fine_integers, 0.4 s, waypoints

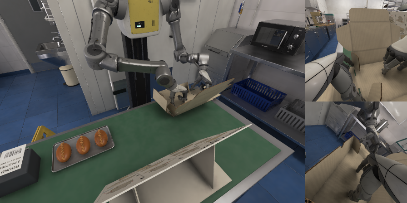R 595 -22 886, 11 0 -99, 0 100 0, 39, tips 13 14 134, 16 90 135, 7 47 78, -11 44 69. L 584 133 901, 5 -55 -84, -100 -9 0, 70, tips 9 6 134, 14 -114 132, 7 -47 80, -11 -43 71. Base. Camera 1112 -462 1420, -70 36 -62, 47 88 -2
59512,-2183,88612,47,30359,73,3862,1260,1386,13357,1621,9009,13489,697,4728,7841,-1068,4384,6942,58447,13258,90068,19810,-18178,5939,6993,943,558,13361,1446,-11407,13184,666,-4703,7993,-1088,-4343,7108,0,0,0

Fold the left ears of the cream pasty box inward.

59535,-2503,87332,85,30431,-124,4654,1174,787,13382,1635,9328,13582,699,4732,7785,-1066,4391,6884,58915,8003,89764,19659,-17972,6067,6819,1002,457,13402,1717,-11086,13437,667,-4705,7979,-1087,-4345,7044,-3,-4,-3
